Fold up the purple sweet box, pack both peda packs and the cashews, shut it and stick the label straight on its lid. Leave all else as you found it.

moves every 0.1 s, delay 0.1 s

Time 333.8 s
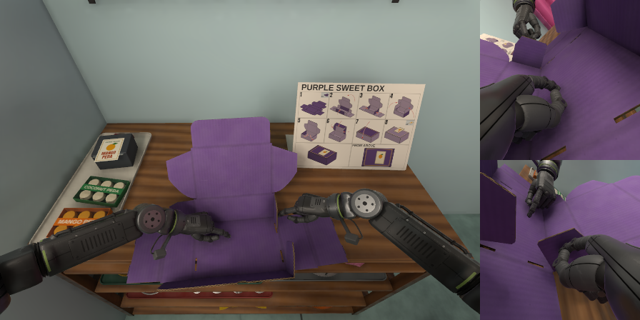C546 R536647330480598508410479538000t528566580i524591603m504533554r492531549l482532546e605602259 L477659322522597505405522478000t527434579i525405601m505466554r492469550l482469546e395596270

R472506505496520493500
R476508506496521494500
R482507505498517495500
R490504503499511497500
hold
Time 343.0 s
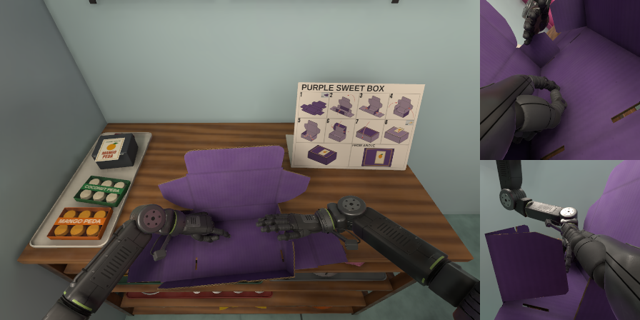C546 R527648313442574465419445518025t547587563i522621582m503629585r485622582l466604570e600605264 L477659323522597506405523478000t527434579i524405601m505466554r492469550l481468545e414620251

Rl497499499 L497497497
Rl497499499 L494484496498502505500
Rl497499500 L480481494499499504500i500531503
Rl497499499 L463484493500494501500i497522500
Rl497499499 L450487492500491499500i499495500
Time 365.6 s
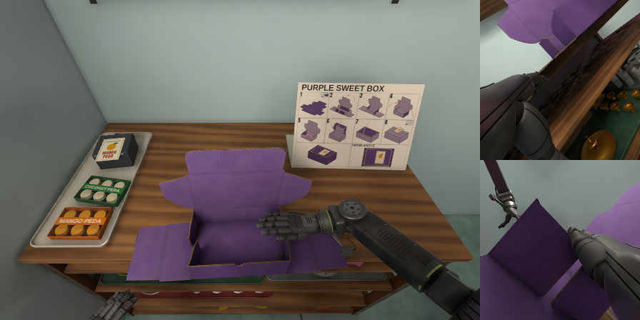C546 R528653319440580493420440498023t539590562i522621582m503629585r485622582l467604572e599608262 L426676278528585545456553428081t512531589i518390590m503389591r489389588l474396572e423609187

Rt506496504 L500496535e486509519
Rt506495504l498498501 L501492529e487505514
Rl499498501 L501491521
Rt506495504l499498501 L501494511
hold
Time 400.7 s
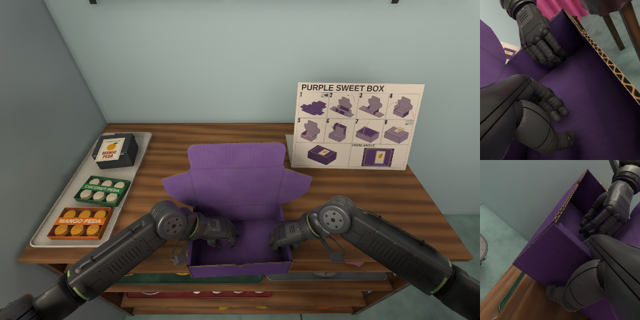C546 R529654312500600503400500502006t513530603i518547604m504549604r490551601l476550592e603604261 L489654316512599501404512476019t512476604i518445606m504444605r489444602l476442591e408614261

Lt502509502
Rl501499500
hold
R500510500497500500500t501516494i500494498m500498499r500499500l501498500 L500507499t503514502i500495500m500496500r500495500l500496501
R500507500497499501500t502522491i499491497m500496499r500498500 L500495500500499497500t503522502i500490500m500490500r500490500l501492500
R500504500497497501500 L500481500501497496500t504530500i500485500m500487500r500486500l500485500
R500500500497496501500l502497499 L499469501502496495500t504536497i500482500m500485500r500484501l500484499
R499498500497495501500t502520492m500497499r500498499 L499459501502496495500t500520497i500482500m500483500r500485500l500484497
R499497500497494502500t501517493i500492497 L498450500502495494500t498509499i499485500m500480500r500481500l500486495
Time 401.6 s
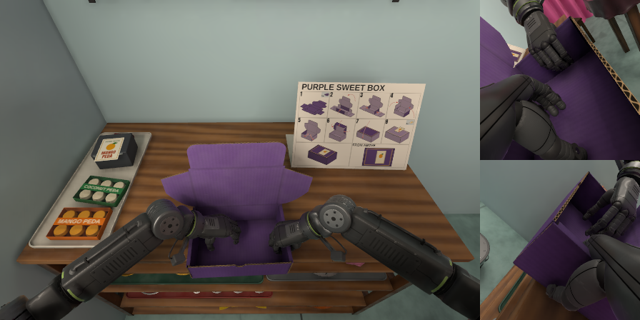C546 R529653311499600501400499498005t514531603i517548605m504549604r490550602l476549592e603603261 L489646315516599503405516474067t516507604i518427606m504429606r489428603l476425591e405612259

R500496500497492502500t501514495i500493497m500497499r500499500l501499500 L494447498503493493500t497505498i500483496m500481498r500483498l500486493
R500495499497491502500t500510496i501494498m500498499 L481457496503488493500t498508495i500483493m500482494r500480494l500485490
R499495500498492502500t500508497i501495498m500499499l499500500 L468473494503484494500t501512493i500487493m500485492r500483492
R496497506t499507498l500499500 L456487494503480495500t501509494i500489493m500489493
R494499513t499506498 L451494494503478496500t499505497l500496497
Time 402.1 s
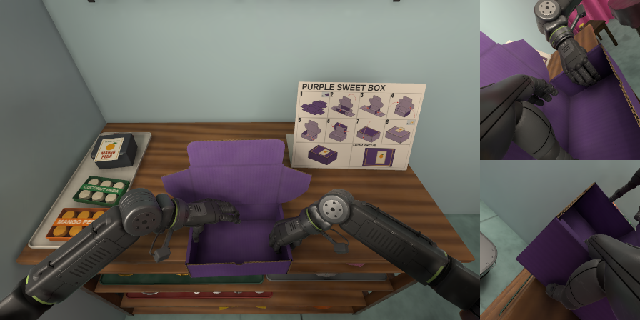C546 R528651311497600497401497487006t514531603i518549605m504549604r490549602l476548592e601603264 L482629314524596510412526460081t514521598i518403600m503402600r489400596l477407582e395607251

R493500518500501501500t499508497i499495498m500499500l501499500 L449498494502478496500e469479452
R493500519t500510496l501500500 L449498494502478496500e473477452
R493500519500502500500t500511496i499494498r500499500 L449498494502478497500l499496497
R493500519t500512495 L449498494502477498500
R493501519501502500500m500498499 L450499495502477499500l499497497
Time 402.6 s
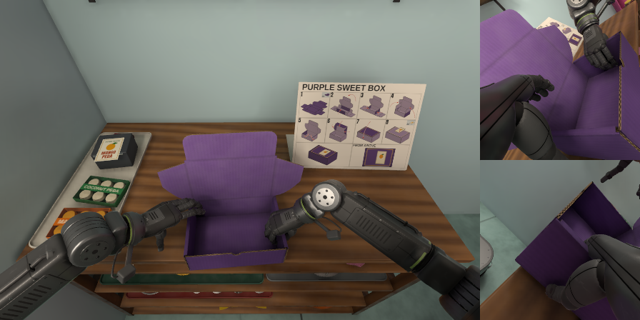C546 R526652319497600496401496488006t514531603i517549605m504549604r490549602l477548592e596604270 L461627312525594522432533434081t512524596i518398596m503398597r489397594l477403579e384597231

R493501519501502500500t500513496i500492497m500497499r500499500l500499499e491495516 L451499497501477500500
R493501519501502500500e493492518 L452499498500477501500
R494500519500502500500 L451500500499477502500
R494500519500502501500t499511496r500499500 L448502501499478502500
R494500519500502501500t499509496i500494498m500498499l500501500 L445504503498480503500
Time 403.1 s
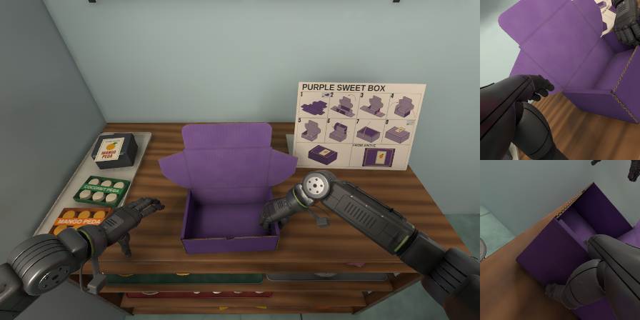C546 R522652328497600497401497490005t514531604i518548605m504548604r489548602l477547591e592602277 L439626312517594529458534416081t512524596i518398596m503398597r489397594l476402578e384593215

R493500519501502500500t499507497i500495498 L441506505497482504500
R493500519501502500500m500499500 L438508508496483505500
R493500519500502500500 L437509509495484505500
R493500519500502500500t499510497i499494498 L436509509494485505500
R493500519500502500500t499511497m500498499 L436509509494485505500
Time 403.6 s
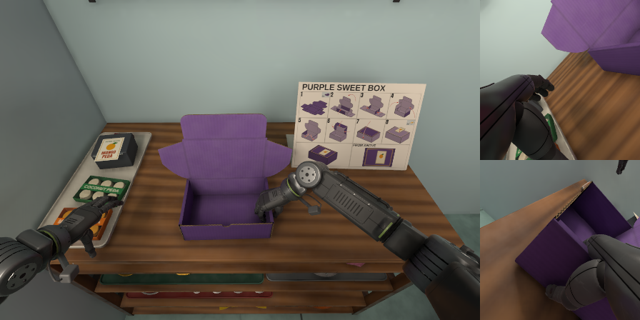C546 R519652337497600497400496493006t514530604i518548605m504549605r489548602l477548591e585602282 L411629316504596526481527405081t512524596i518398596m503398597r489397594l476401577e383590211

R493500519500502500500 L436509509495485506500
R493501519500502500500t499510497 L436508510495485506500
R495500517t499508497 L442507509495486505500
R497500510t499507498i500495499m500499500l500501500 L461504505
Rt499506498
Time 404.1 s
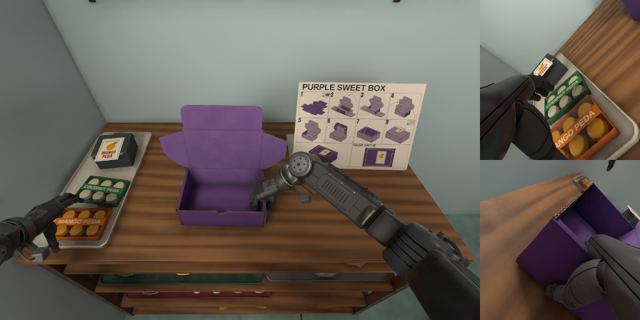C546 R516652345497600497400497496006t513530604i517549605m503548604r489548602l477548591e579601287 L386633320494598519499519402081t512524596i518398596m503398597r489397594l476401577e381587214

R500500500t499505498i500496499 L495500499500498502500
Rt499504499i500497499
Rt499503499m500500499r500501500l500501500
Rt499502499i500498499
R501499499m500501500r500499500
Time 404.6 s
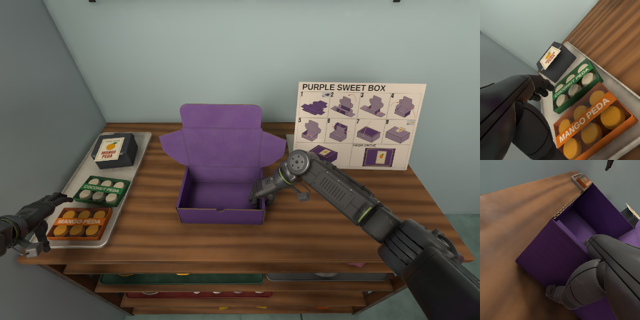C546 R516652346497600497400497496007t513529604i517549605m503549604r489548602l477550591e578601288 L384633320492598518500519402081t512524596i518398596m503398597r489397594l476401577e381588214

Rr500499500
Rt500507498i500496499m500499500 L501499497
Rt500511497i500494498m500498500r500498499
Rt500511496i500493497
Rt500510497 L501499498
Rt500508497i500494498m500498499r500499500
Rt500507498
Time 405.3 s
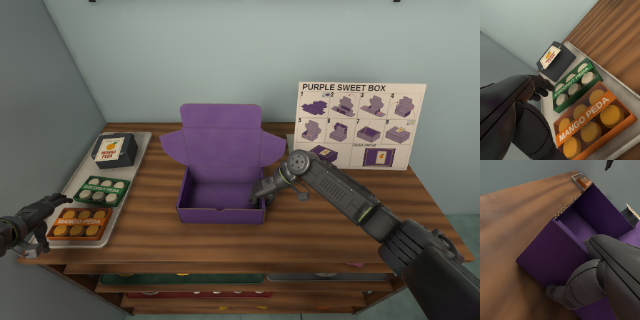C546 R516652345497600497400497496006t513530604i517548605m503548605r489548602l477550591e578601288 L384633319492598518500518402081t512524596i518398596m503398597r489397594l476401577e381588214

Ri500495499m500499500
Rt500506498l500501500 B504500500
B514500501
Rt500505499i500496499 B525501502
Rt500504499i500497499m500501500 B529501502
Rt500503499i500498499l500501500 B522501501
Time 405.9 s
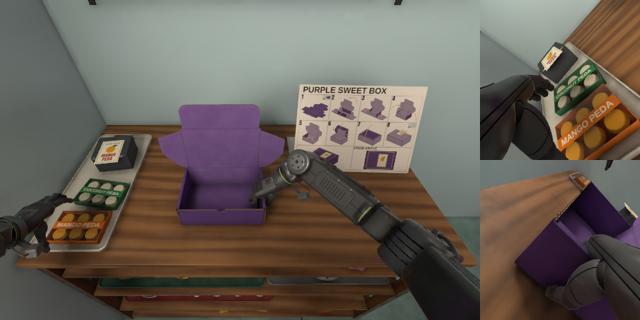C546 R516652346497600497400497496006t513529604i517548605m503548605r489548602l477551591e578601291 L384633320492598519500519402081t512524596i518398596m503398597r489397594l476401577e381588217

Rt500503499i500499499
Rt500502500
R502498492t500504499m500499500
Rt500507498i500496499
Rt500506498i500497499l500501500
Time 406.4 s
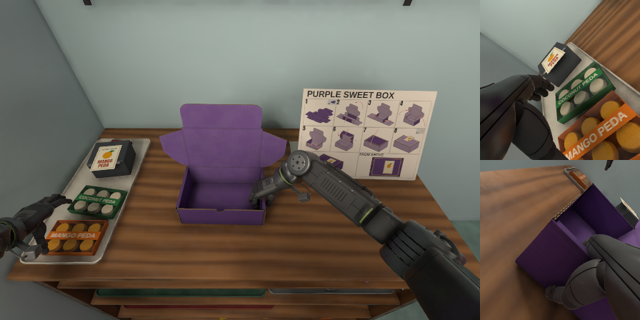C546 R516652346497600498400497496007t513529604i517549605m503549605r489547602l477552591e578601289 L384633319492598519500519402081t512524596i518398596m503398597r489397594l476401577e381588215

hold
Rt500504499
hold
Rl500501500
Rt500504499
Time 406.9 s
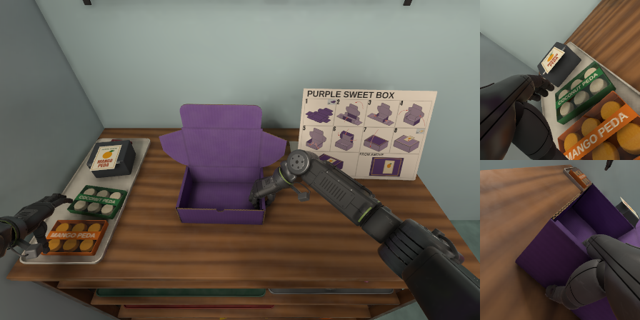C546 R516652345497600497400497496007t513529604i518549605m503549605r489547602l477553591e579601287 L384633319492598518500519402081t512524596i518398596m503398597r489397594l476401577e381588214

L501499500
Rt500503499i500498500
hold
Rt500501500i500499500r501500500
R500499500t501500500i500500499r500501500
Rt500499500i500501499m500501500l500501500
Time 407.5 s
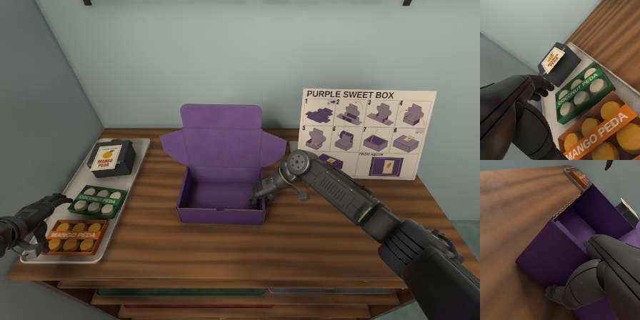C546 R516652346497600497400497496008t513529605i518549605m503549605r490548602l477553591e578601288 L384633319492598518500519402081t512524596i518398596m503398597r489397594l476401577e381588214

R500498500t500498500i500502500m500503500r499502500l500502500
R501487499t500498500i500503500m500504500r500503500l500503500
R501472499500500501500t500496500i500504500m500505500r500505500l500505500e512487505
R501458499500500502500t500491500i500509500m500510500r501508500l500509500e519477509
R501450499500500503500r500508500l500507500e520472511
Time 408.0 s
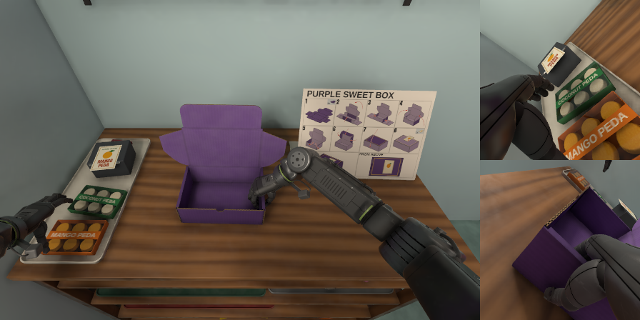C546 R516647346496600497400496496015t513525605i518553605m503553605r489552602l477558591e582597289 L384633319492598518500518402081t512524596i518398596m503398597r489397594l476401577e381588214

R502451499500500506500t499494500i500506500m500506500r500508500l500504500e517477507
R503456499499500509500
R517465499500505510500
R536474498501511511500
R550481497502516510500
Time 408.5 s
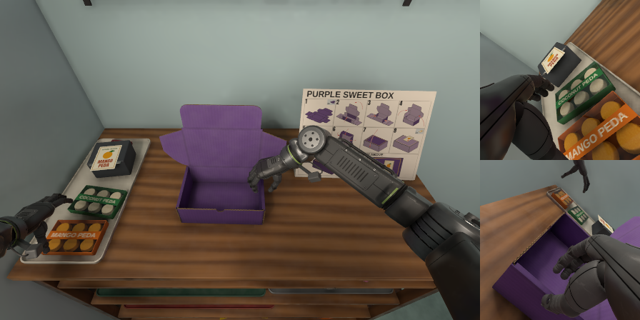C546 R520627346485599498401485501030t512518605i518560605m503561605r489561602l477563591e592591287 L384633319492598518500518402081t512524596i518398596m503398597r489397594l476401577e381588214

R555486497503519509500
R547491497502521507500
R535495497502522504500
R525498497501523502500
R520500497501523501500
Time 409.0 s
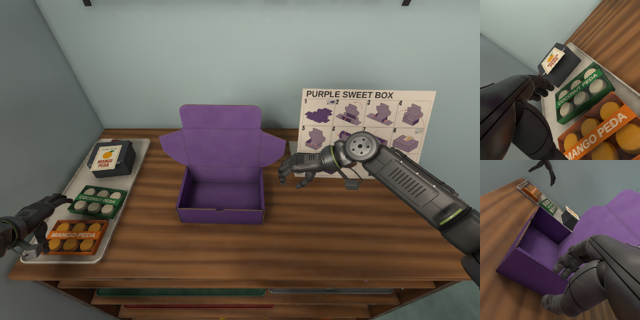C546 R538623345477597508408475530030t512518605i518560605m503561605r489561602l477563591e607590273 L384633319492598518500519402081t512524596i518398596m503398597r489397594l476401577e381588214

R520500497501522502500
R520500497501522502500
R520500497500522501500
R519500497500523501500
R521499494502522502500
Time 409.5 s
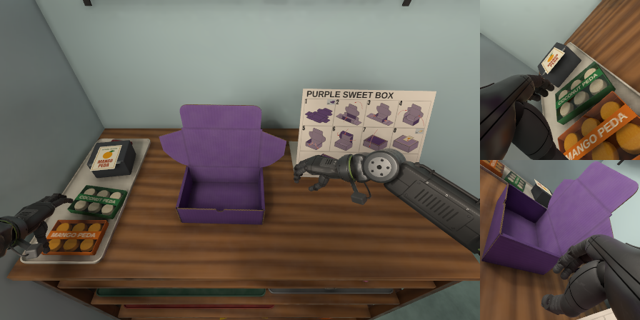C546 R546623345479596516422474557030t512518605i518560605m503561605r489561602l477563591e615586263 L384633319492598518500519402081t512524596i518398596m503398597r489397594l476401577e381588214

R523499490504522503500
R525498485506521504500
R526498482507521505500
R526498481508520505500
R525498481508520505500
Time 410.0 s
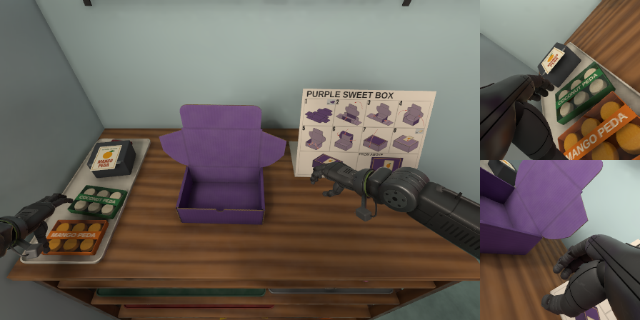C546 R556623341481594529446465577030t512518605i518560605m503561605r489561602l477563591e622581249 L384633319492598518500519402081t512524596i518398596m503398597r489397594l476401577e381588214

R525499481508520505500
R525499482508520505500
R521499486506516504500
R514499492
hold
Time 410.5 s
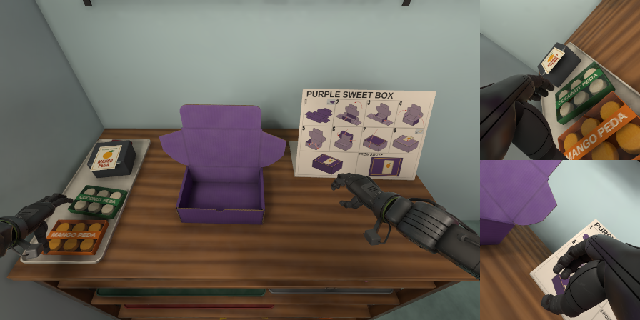C546 R566622334484588544470453583030t512518605i518560605m503561605r489561602l477563591e623584234 L384633319492598518500519402081t512524596i518398596m503398597r489397594l476401577e381588215

R502500499
hold
L500500499
L501513499496500500500
L503530500491500500500
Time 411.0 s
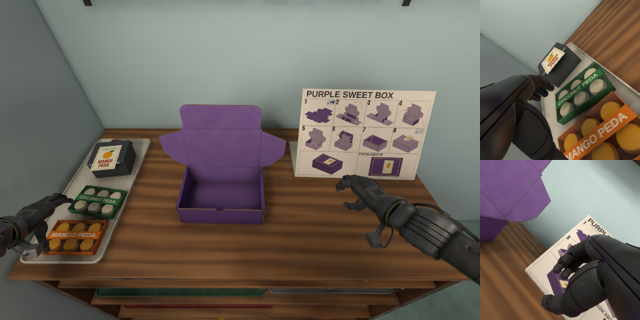C546 R567622334485588544472453584030t512518605i518560605m503561605r489561602l477563591e622584234 L384634319492598517500517402081t512524596i518398596m503398597r489397594l476401577e381588215

L504541502489500500500
L503541502490500501500
L502535500
L501529499
L501519498
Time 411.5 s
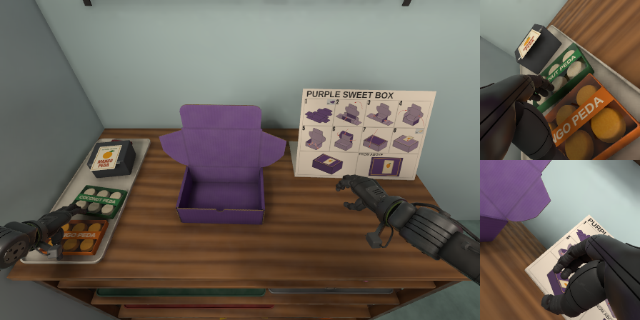C546 R567622334485588544472453584030t512518605i518560605m503561605r489561602l477563591e622584233 L385650320491599505500505400081t512524596i518398596m503398597r489397594l476401577e381591221

L500510499
hold
L500501499t499499500
hold
Lt497499500i500503502m500503503r500502502l497500500
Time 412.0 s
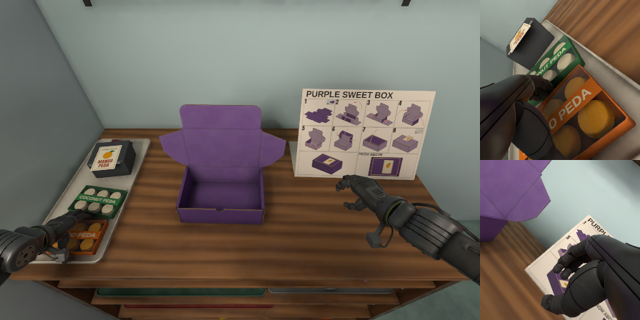C546 R567622334485588544472453584030t512518605i518560605m503561605r489561602l477563591e622584234 L385653320491599505500505400081t511524596i518398596m503398597r489397594l476401577e382593222

Lt486500499i500505504m500507505r500510505l499508507
Lt487500499i500513505m500511504r499513505l499507506
Lt487499499i500513505m500513503r499513505l499509507
Lt492496500i501513504m500513502r499513504l500509506
Lt496488504i501513503m500511502r500513503l501509505
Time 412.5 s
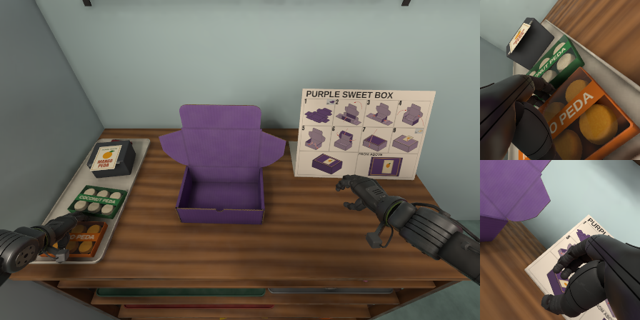C546 R567622334485588544472453584030t512518605i518560605m503561605r489561602l477563591e622584233 L385653320491599505500505400081t497520597i518412602m504412602r488412601l474413587e382593222

Lt500483505i501513502m499510502r501513502l502509505
Lt502478507i501513502m499510502r501513502l502508504
Lt504473508i500513502m499511502r501513502l502507503
Lt507468507m499511501
Lt508467508i499513502
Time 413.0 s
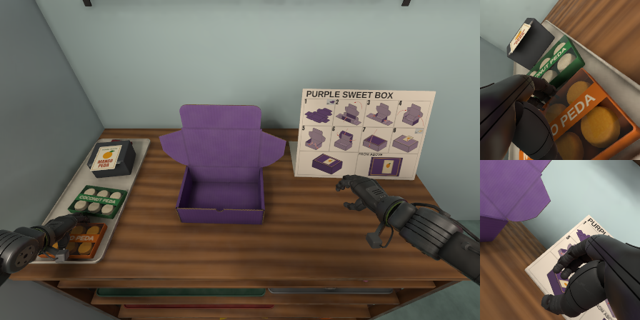C546 R567622334485588544472453584030t512518605i518560605m503561605r489561602l477563591e622584234 L385653320491599505500505400081t498517598i519414603m503413604r489413601l477424591e382593222

Lt507467507
L500501500500500499500t506469507i499515502r501514501
hold
hold
hold
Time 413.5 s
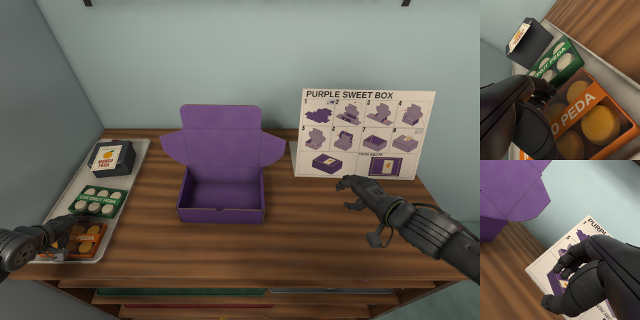C546 R567622334485588544472453584030t512518605i518560605m503561605r489561602l477563591e622584234 L385653320491600504500504400081t499517599i519413602m503413604r489413601l477425592e381592223

R500496500 L500498499
R500490500e499493499 L500492499e502493498
R500483500e499485499 L500484500e502486498
R501480499e499482499 L500480500e502482499
R501485498e499485499 L501483499e501485499
Re499493500
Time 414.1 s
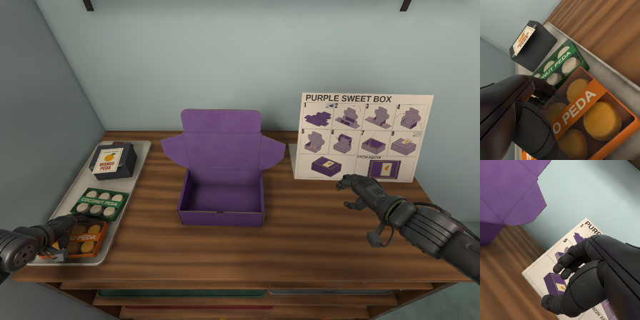C546 R567622334485588544472453584030t512518605i518560605m503561605r489561602l477563591e622584233 L385653320492600505500505400081t505517600i519412602m503412604r489413601l477425592e382592222

hold
hold
L500483498507500501500
L502468498513500501500
L515463503515500500500
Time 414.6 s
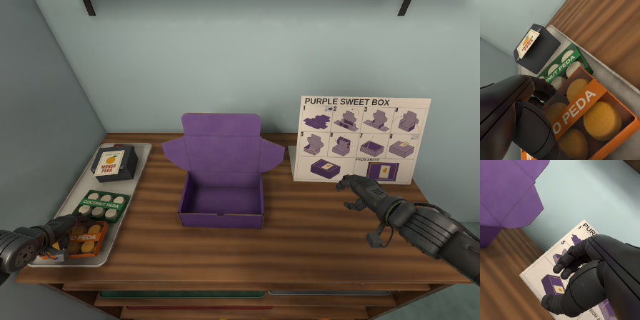C546 R567622334485588544472453584030t512518605i518560605m503561605r489561602l477563591e622585233 L385651319491599509500509400081t505517600i519412602m503412604r489413601l477425592e382592218

L529469512512501500500
L544478522509501500500
L553484528506501500500
L558487530505501500500
L560487531504501500500
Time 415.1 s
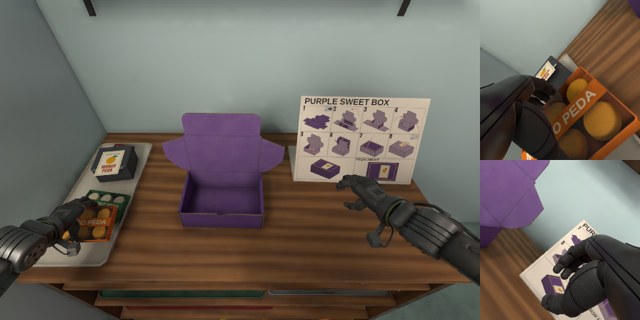C546 R567622334485588544472453584030t512518605i518560605m503561605r489561602l477563591e622585233 L400640328491597524499524403081t505517600i519412602m503412604r489413601l477425592e389603223

L560487530504501500500
L560487530504501500500
L560487530504501500500
L560488530504501499500
L561489527504501499500
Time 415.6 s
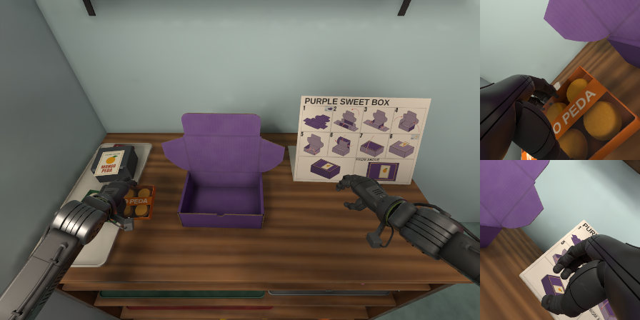C546 R567622334485588544472453584030t512518605i518560605m503561605r489561602l477563591e622585233 L426635342491595529498529404081t505517600i519412602m503412604r489413601l477425592e404616240

L562491522
L565493514
L566496508
L567499503500501500500
L568499502499501500500
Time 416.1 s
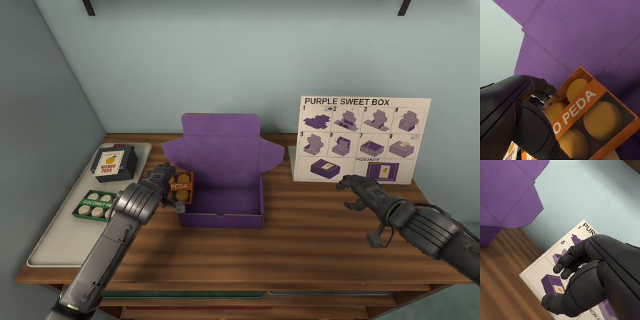C546 R567622334485588544472453584030t512518605i518560605m503561605r489561602l477563591e622585233 L454632350491595531498531405081t505517600i519412602m503412604r489413601l477425592e424624252

L568500502
L565502502497500500500
L552517503493500500500
L536533505488500500500e528496517
L518544504486500500500
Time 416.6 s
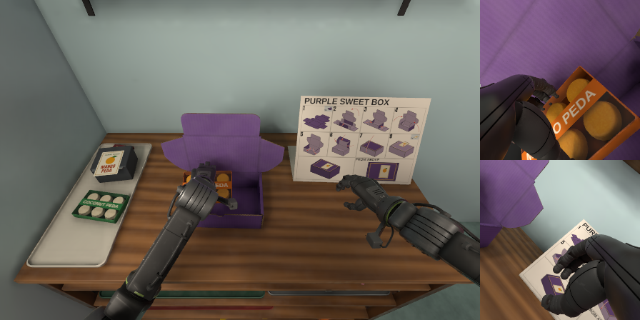C546 R567622334485588544472453584030t512518605i518560605m503561605r489561602l477563591e621585233 L482638351491597524498524403081t505517600i519412602m503412604r489413601l477425592e443625260

L506545502487500499500
L500544501488501499500
L499541500490500500500
L499534499493500500500
L499524499
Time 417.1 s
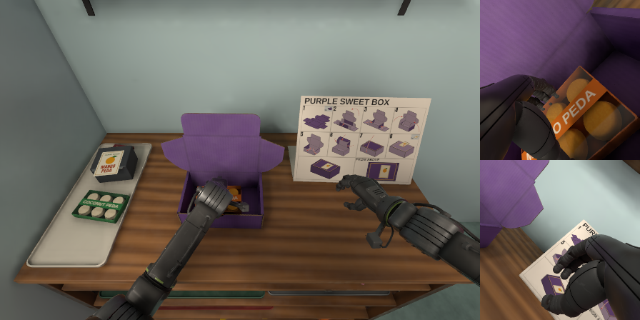C546 R567622333485588544472453584030t512518605i518560605m503561605r489561602l477563591e622585233 L484656352491599507497507400081t505517600i519412602m503412604r489413601l477425592e447624262

L498513499
hold
hold
hold
hold
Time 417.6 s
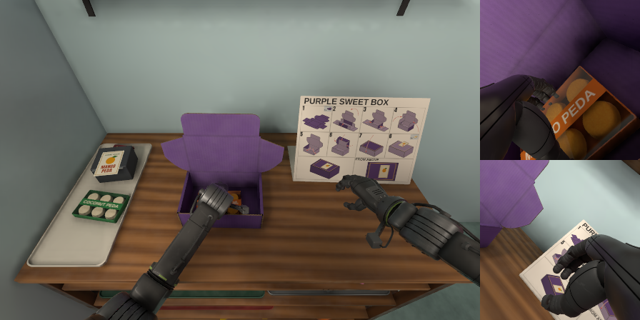C546 R567622334484588544472453584030t512518605i518560605m503561605r489561602l477563591e621585233 L484659352491599505498504400081t504517600i519412602m503412604r489413601l477425592e447623263

L499502498t500477505i500512502m500509500r501508501
L500498499t500492503i500504501m500503501r500503501
L501491499t500501500i500499500m500499500r500499500
L500481498t500502499i500499500r500499500l500499499
L500462496507501499500t499502499i500499500m500499500r500499500l500498499
